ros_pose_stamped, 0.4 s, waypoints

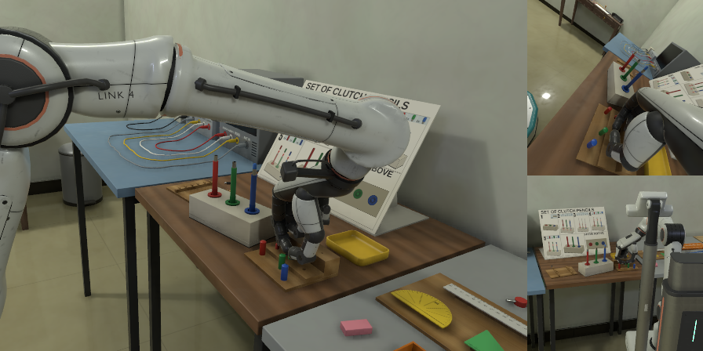R 545 154 17, -1 0 -100, -9 100 1, 0, tips 24 55 154, 26 76 157, 9 62 99, -14 57 89, -30 57 80. Camera 249 -454 388, 34 89 -32, 94 -34 6
pose: {position: {x: 0.5448, y: 0.1536, z: 0.0168}, orientation: {x: 0.045, y: -0.999, z: -0.003, w: 0.005}}
gripper: {position: 0.0000}
thumb: {thumb_x: 0.0242, thumb_y: 0.0547, thumb_z: 0.1544}
index: {index_x: 0.0263, index_y: 0.0760, index_z: 0.1565}
middle: {middle_x: 0.0094, middle_y: 0.0616, middle_z: 0.0992}
ring: {ring_x: -0.0138, ring_y: 0.0573, ring_z: 0.0889}
little: {little_x: -0.0298, little_y: 0.0566, little_z: 0.0800}

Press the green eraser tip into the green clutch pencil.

pose: {position: {x: 0.5455, y: 0.1535, z: 0.0379}, orientation: {x: 0.045, y: -0.999, z: -0.003, w: 0.005}}
thumb: {thumb_x: 0.0253, thumb_y: 0.0587, thumb_z: 0.1524}
index: {index_x: 0.0273, index_y: 0.0729, index_z: 0.1546}
middle: {middle_x: 0.0094, middle_y: 0.0617, middle_z: 0.0924}
ring: {ring_x: -0.0137, ring_y: 0.0583, ring_z: 0.0823}
little: {little_x: -0.0298, little_y: 0.0581, little_z: 0.0755}
